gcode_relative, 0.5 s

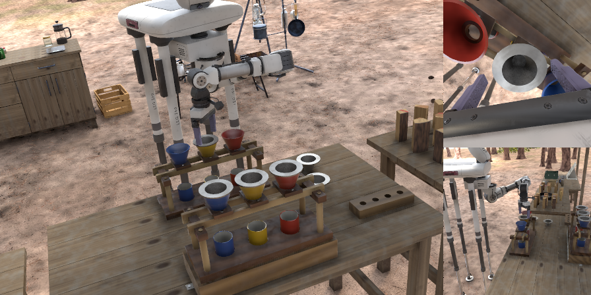R 544 -227 265, 1 0 -100, 54 -84 1, 110. Base. Camera 1988 -958 1010, -79 43 -45, 53 84 -12

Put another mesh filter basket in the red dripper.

G91 G1 X27.1 Y97.8 Z17.1
